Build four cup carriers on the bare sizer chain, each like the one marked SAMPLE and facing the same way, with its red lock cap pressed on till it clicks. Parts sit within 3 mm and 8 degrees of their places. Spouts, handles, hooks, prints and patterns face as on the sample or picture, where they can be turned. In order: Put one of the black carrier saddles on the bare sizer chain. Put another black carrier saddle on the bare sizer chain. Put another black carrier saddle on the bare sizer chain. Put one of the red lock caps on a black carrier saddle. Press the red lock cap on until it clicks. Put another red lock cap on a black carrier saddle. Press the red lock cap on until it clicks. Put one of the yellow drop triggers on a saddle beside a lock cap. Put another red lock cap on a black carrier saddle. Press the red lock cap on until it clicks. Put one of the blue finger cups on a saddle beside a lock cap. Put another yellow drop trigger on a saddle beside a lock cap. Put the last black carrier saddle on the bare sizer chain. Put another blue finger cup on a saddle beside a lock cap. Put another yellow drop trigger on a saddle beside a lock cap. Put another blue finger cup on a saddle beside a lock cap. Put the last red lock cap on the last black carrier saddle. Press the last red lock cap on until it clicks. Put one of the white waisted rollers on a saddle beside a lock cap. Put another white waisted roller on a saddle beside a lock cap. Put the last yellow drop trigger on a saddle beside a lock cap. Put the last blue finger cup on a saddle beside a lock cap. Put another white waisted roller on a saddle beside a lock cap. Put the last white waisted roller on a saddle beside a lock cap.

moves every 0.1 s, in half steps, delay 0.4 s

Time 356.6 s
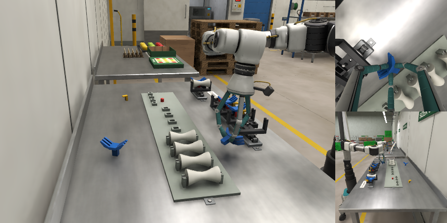C522 R549596444489599494412487453017t500486698i513507699m486507699e548534536

R504476501i491496497m510497497
R503452505
R505416519496506499500
R505396540492512499500
R506400572485526493500
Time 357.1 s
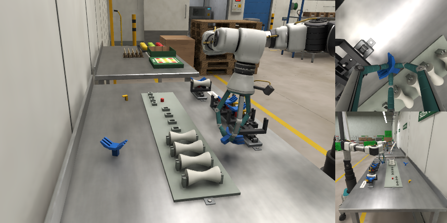C522 R549596444489599494412487453017t500486698i513507699m486507699e548534536

R509420601476538488500
R509444621469550482500
R509460632463558477500i490497497
R510470630462564473500
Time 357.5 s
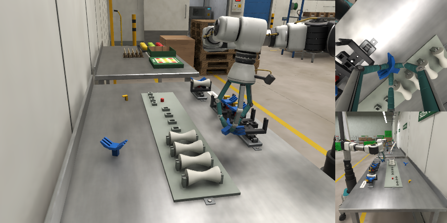C522 R549586446489599492411487456017t500486698i513507699m486507699e548530538

R509476623461566469500m510497497
R510482617461564465500
R509488613464564463500
R507492611464562459500
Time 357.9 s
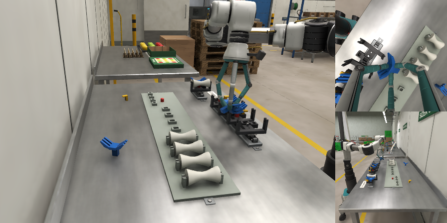C522 R550576462494598479403489479017t500486698i513507699m486507699e556528562

R507496609465562457500
R505500609466560453500e664452598
R505500609466558451500e657456578
R505502609467556447500
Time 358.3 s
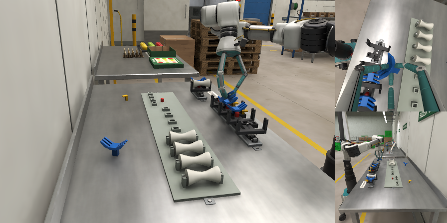C522 R551573480500592460401506515017t500486698i513508699m486508699e577525591

R505502611467554444500t500504499
R506502615468550442500m511497497
R508504619470548440500i489497497
R508514625470544438500
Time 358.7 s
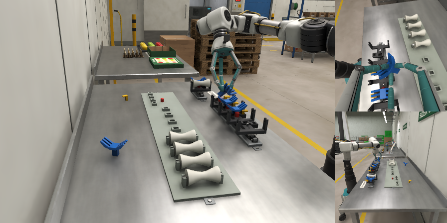C522 R553572496506582443416534541017t500486698i513508699m486508699e602518608

R510528630473540436500
R510548630476534441500t500503499
R510564619480528450500
R508570591486520465500
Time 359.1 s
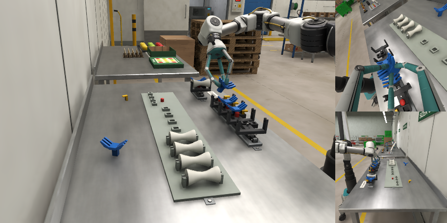C522 R554572513511568428445565553017t500486698i513508699m487508699e621513614

R508564556e488520500
R505544527498504489500
hold
hold
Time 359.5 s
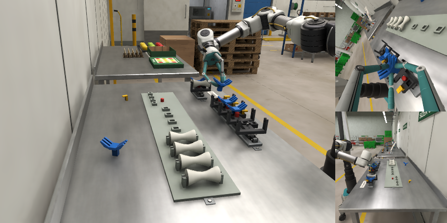C522 R555577532515553416480585549017t500487698i513508699m486508699e628512616

hold
hold
hold
hold
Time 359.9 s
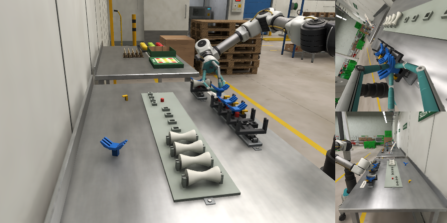C522 R556586539516548414490588547017t500487698i513508699m486508699e627514616

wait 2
R501498496
Rt500502499
Rm512496496
Ri488497496
hold
Ri489497496m511497496
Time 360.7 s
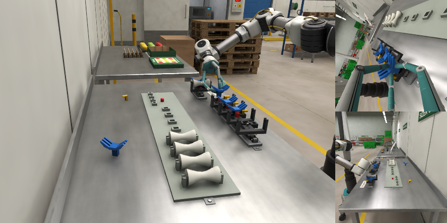C522 R556586539516548414490587547017t500487698i513508699m486508699e627514616

hold
R502498500500502502500
R502502500m511497497
R502504500
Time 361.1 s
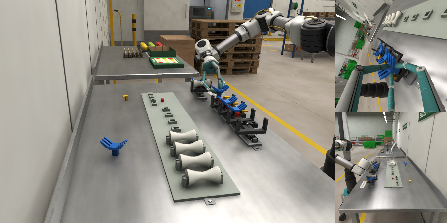C522 R555586539516548414490587547017t500486698i513508699m487508699e626514616

R502506500
R502508500
R502510498m512497496
R502514498
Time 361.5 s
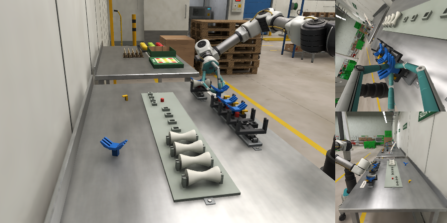C522 R555586539515548414490587547017t500486698i513508699m487508699e627514616

R502516498502500500500
R502516498m511497497
R503514496
R503510496502500500500
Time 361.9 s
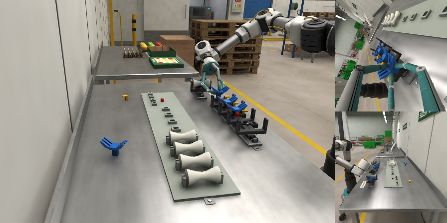C522 R555588539515548414490588547017t500486698i513508699m486508699e626515616

hold
Rt500502500
hold
Rm512497496
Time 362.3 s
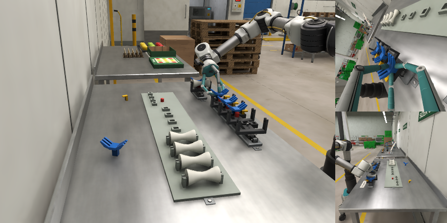C522 R555591539515549414490587548017t500486698i513508699m486508699e626515616

hold
Rt500501499i492498497m509498497
Rt500501500i497499499m503499499
Rt500499500i501500500m499500500
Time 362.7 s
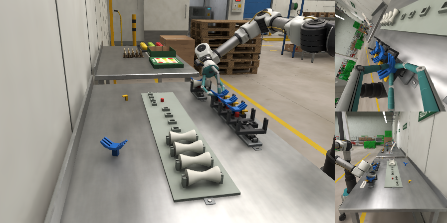C522 R555591539515549414490587548017t500486699i513508699m486508699e625515616

Ri501501500m499501500
R502496502t500498500i501501500m499501500
R500494514
R497490526
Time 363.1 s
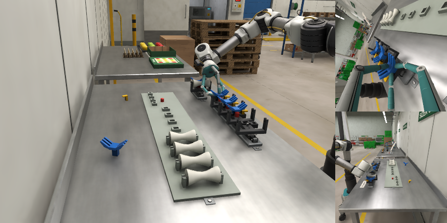C522 R555591539515549414490587548018t500486699i513508699m486508699e625515616

R495484538
R493476539
R484462532504502499500t500499500
R470448519511502498500t500498500i501500500
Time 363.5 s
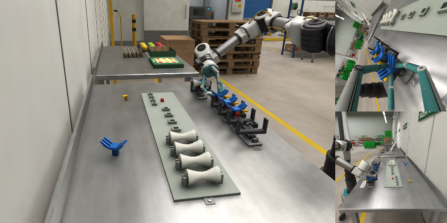C522 R555591540515549414490587548022t500484699i515510699m484509699e625515616

R443448512523504498500t500498501i501500501m499500501
R417460508535506496500t500498501
R401476507543510495500i501500501
R400488505550512494500i501500500
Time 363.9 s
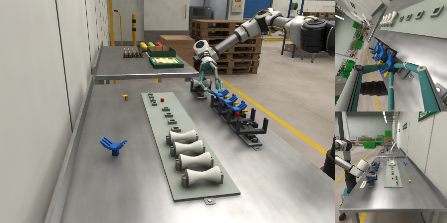C522 R553588546515550415490586549022t500483699i515509699m484509699e626514616

R404498503553514497500
R410502503553514499500
R414506503555516499500
R416508502555516501500
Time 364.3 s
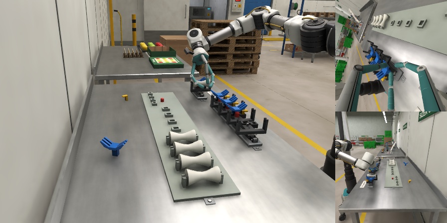C522 R541583548514564425494576564025t500481700i516510700m483509700e620512614

R416510502555516501500
R414514501552518503500
R412518503552518503500
R408524502552518505500
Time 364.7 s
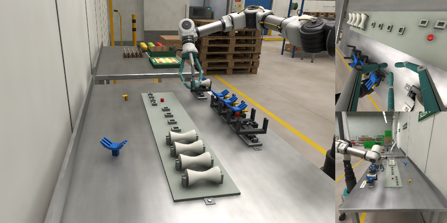C522 R526585550510583445501555584025t500481700i517510700m483509700e608511610

R402528503552518505500
R398532504550518507500
R410528505541514507500
R430524504532510506500
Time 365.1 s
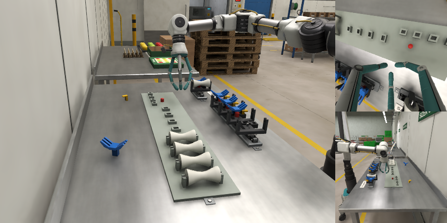C522 R512589552506595470508530595025t500481700i517510700m483509700e595516604

R457512503519506505500
hold
hold
hold
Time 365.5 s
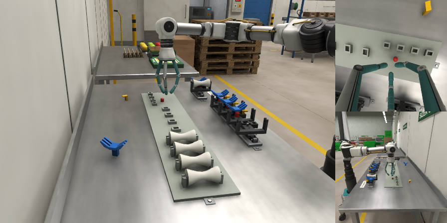C522 R496594554502600494516506598025t500481700i517510700m483509700e580527594

hold
hold
hold
hold
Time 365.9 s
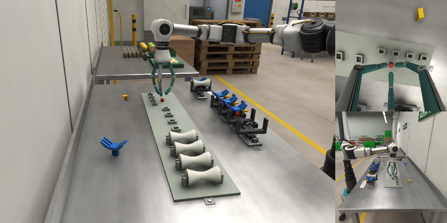C522 R492596555500600500518500598025t500481700i517510700m483509700e575531589

R504498501
hold
R506496501
hold
R504496499
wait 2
R504514501t500499500m499501500
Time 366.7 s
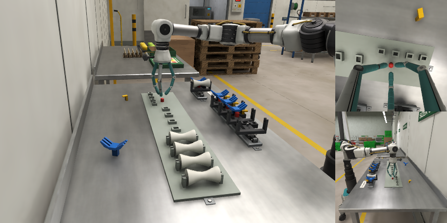C522 R492596555500600500518500598025t500481700i517510700m483509700e575531590

R504530501
R506538501
R504534501
R504522501
hold
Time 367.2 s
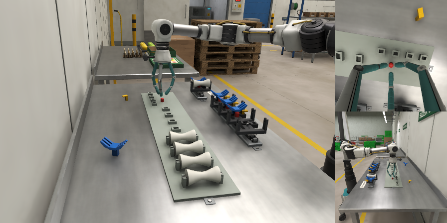C522 R492596555500600500518500598026t500481700i517510700m483509700e575530590

hold
hold
hold
Rt500505500i496497500m505497500
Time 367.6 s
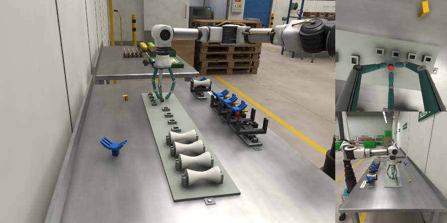C522 R493602556500600500518500598027t500480700i517510700m482510700e576531590

hold
Rt500505500i495497500m505497500
Rt500505500i495498500m505497500
Rt500505500i495498500m505497500
Rt500502499i498499499m503499499
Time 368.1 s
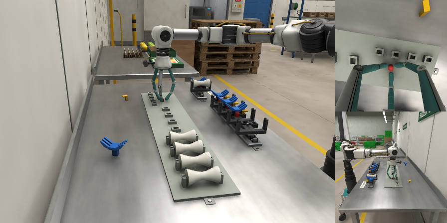C522 R493603556500600500518500598022t500483700i515508700m485509700e576531590

Rt500505498i493495497m508496497
Rt500508497i489493495m512493495
R505486497500502500500t500508497m511493495
R507468493
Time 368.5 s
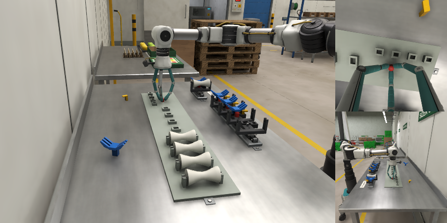C522 R493603556500600500518500598014t500487700i511507700m488507701e576531590

R520450479500508500500
R540442456500516500500
R563442430500526500500m509493496
R581444409500538500500
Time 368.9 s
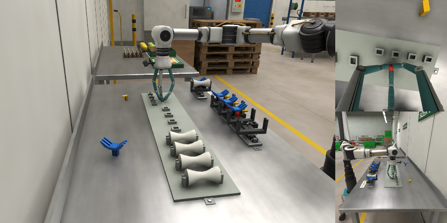C522 R493602556500600500518500598012t500487699i511506699m490507700e576531590

R593446397500548498500
R598448391500556498500
R601452390498562498500e494490497
R601452388498568498500e490496490
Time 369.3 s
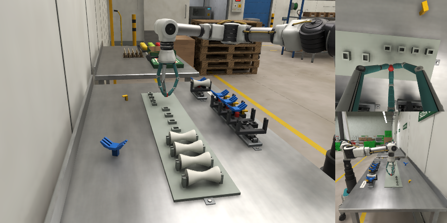C522 R498594549500600500527500596012t500487699i511506699m490506699e577530591

R601454388498572498500
R603458386498576498500
R601460386498578498500
R603462386500580498500
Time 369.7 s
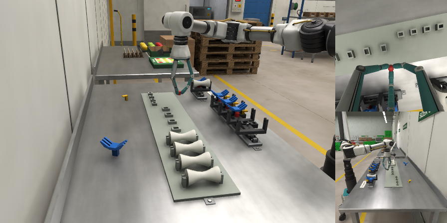C522 R513587532500600500554500584012t500487699i511506699m490506699e578528592

R603462386500580498500
R603466386500580498500
R603474386498578498500
R603484386498576498500e448512424
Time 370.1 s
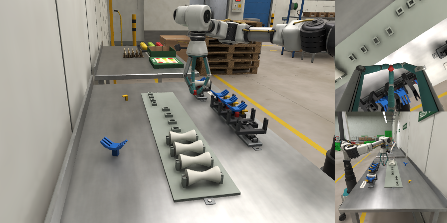C522 R528580514500600499583500556012t500487699i511506699m490506699e574529589

R604498384500570498500e448496424
R604512384500566498500e450488416
R601530390500558498500e454500415
R595548397500550498500e460518416
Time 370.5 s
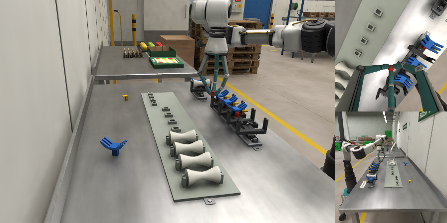C522 R544576496500600499598500518012t500487699i511506699m490506699e566533579

R580558413498540498500
R562558434498528498500
R542544457498518498500m509492496
R524526478
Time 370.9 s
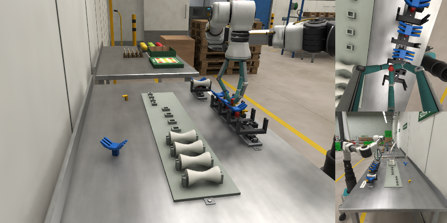C522 R559578479500600499599499483012t500487699i511506699m490506699e557532565

hold
hold
hold
hold
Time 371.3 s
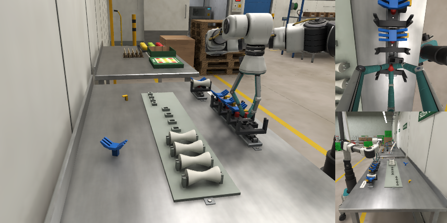C522 R569587468501600499595498468012t500487699i510506699m489506699e553537553

R502506500502500500500
R504512501502500498500
R504516501
R504516501
R502516498502500500500
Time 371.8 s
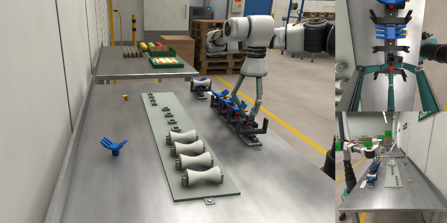C522 R569588468502600499595498467012t500487699i510506699m489506699e553538553

R502516498502500498500i491493496m509493496
R502516498504500499500
R502514498
R502508498502500498500
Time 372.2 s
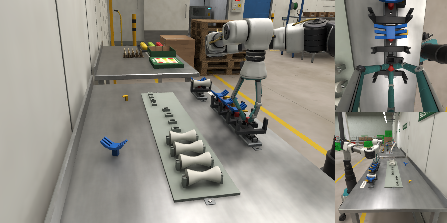C522 R569590468503600500594497467012t500487699i510506699m489506699e553539553

hold
hold
hold
hold
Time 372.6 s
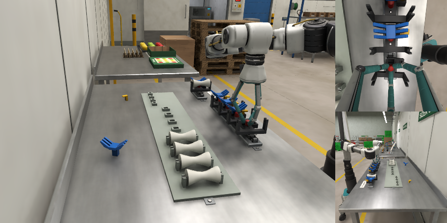C522 R569593468503600501594497467012t500487699i510505699m489506699e553540552

hold
Rt500504499i496497498m505497498
Rt500501500i500500501m500500501
Rt500499500i501500500m499500500
R502496500t500498500i502500500m499500500
R502488500t500497500i502501500m499501499
R502478500500500502500t500496500i503501500m498501499
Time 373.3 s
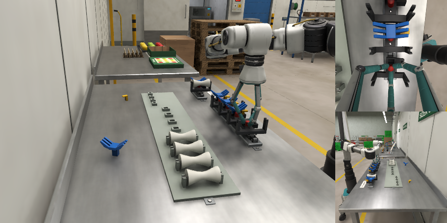C522 R569594468504600502594497467012t500487699i511506699m489506699e553540552

R504472501499500506500
R506470499497500508500t500499500i502501500m498501500
R506478499497500508500i502501500
Rm499501500
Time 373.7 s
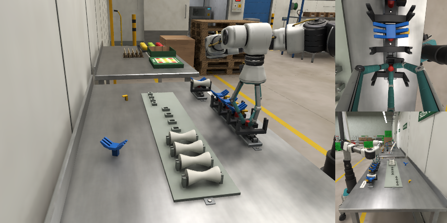C522 R569593468504600502594497467017t500484699i512507699m487507700e553540552

Ri501501500
hold
hold
Rt500502501i498499501m502499501
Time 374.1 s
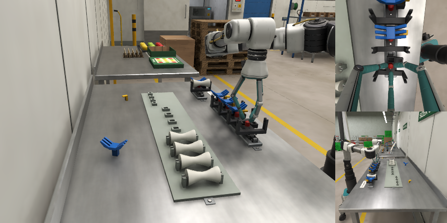C522 R569589468500600500594500467021t500482699i515508699m485508699e553538551

hold
Rt500502501i498499501m502499501
Rt500503500i497499500m503499500
Rt500503500i497498500m503499500
Rt500504500i496498500m503498500
Rt500504500i496498500m503498500
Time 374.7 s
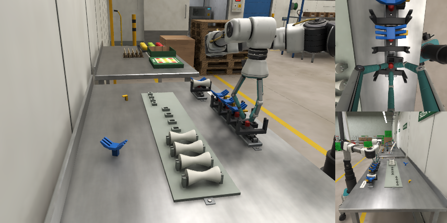C522 R569589468500600500594500467020t500484700i514508700m486508700e553538552

Rt500504500i496498500m503498500
Rt500504499i496498499m504498499
Rt500503499m504498499
hold
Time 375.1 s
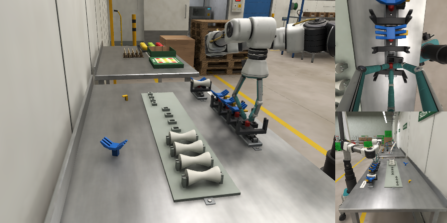C522 R569589468500600500594500467011t500488700i510506700m489506700e553538552

Rt500501500m501499500
hold
hold
R502504498
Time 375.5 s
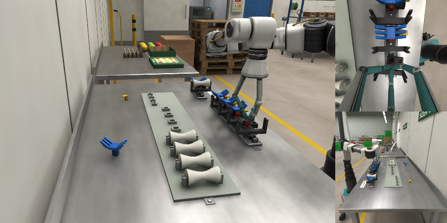C522 R569589468500600500594500467001t500493699i506504700m494504699e553538552

R502512498
R502522500
R502530500
R502534500
R502540500
R502542500
hold
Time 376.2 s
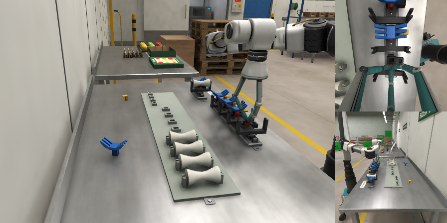C522 R569591468500600500594500467001t500493700i506504700m494504700e553539552

hold
hold
R502530500
R502520500
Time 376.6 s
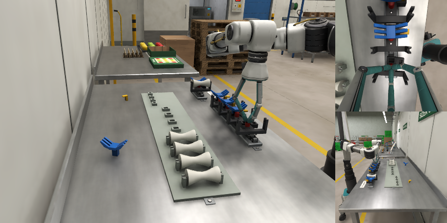C522 R569591468499600499594501467002t500493699i506504698m494504699e553539552

R502510500
R502502500
R502500500
hold
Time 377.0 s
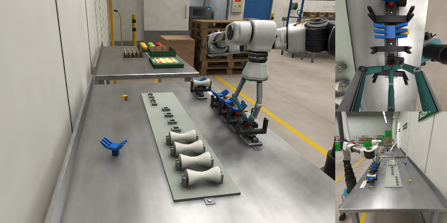C522 R569591468499600499594501467002t500493698i506504698m494504698e553539552

hold
hold
R500480498500498500500m500499500
R491458492500492500500i500500499m500500499e496466499
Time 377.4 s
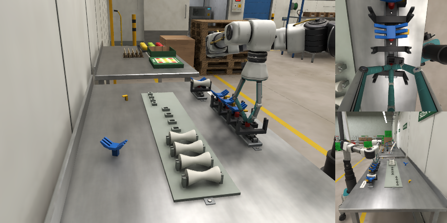C522 R569591468500600500595500467002t500494699i506504699m494504699e553539552

R465438478500470500500t500498500i502501500m498501500e490450486
R438430461500446500500t500492500i507504500m493504500e486436475
R418442447500422500500t500486500i512506501m489506501e485442467
R408460443500406500500t500483500i515508500m486508500e487458461
